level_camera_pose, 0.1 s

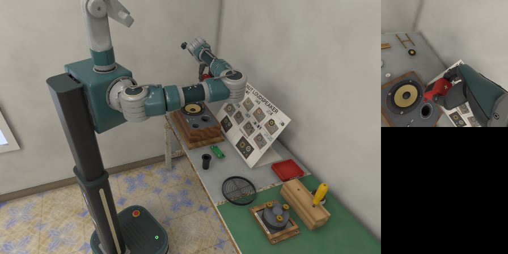R 103 596 1158, -2 100 -2, 72 2 69, 36, tips 26 18 124, 23 70 125, 5 70 125, -10 42 56, -22 42 51. Base. Camera 898, 2 62 79, 100 -3 0
R526649540498600498572502569036t500500500i500500500m500500500r500500500l500500500 B500500500

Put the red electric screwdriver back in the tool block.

R526649540498600498573502568022t505533489i499486496m500486495l501499501
